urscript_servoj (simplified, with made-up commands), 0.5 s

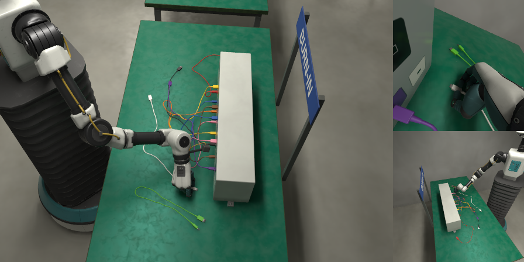R joints -5 38 64 3 -78 141, 231 -660 -4, 19 -22 -96, -76 -65 0, 2, tips 19 34 106, 18 57 108, 7 45 63, -10 43 55, -22 42 50. Torso joints 439. Base. Camera -206 -1154 1344, 38 43 -82, 77 -63 3
servoj([-0.0938, 0.6719, 1.1234, 0.0445, -1.3603, 2.4649])
rq_move(249)
set_thumb([0.019, 0.034, 0.106])
set_index([0.018, 0.057, 0.108])
set_middle([0.007, 0.045, 0.063])
set_ring([-0.010, 0.043, 0.055])
set_little([-0.022, 0.042, 0.050])
set_torso([0.439])
set_base([0.000, 0.000, 0.0000])

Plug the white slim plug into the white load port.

servoj([-0.0859, 0.6624, 1.1041, 0.0360, -1.3474, 2.4644])
rq_move(255)
set_thumb([0.019, 0.052, 0.094])
set_index([0.023, 0.036, 0.093])
set_ring([-0.010, 0.043, 0.056])
set_base([0.000, 0.000, -0.0001])
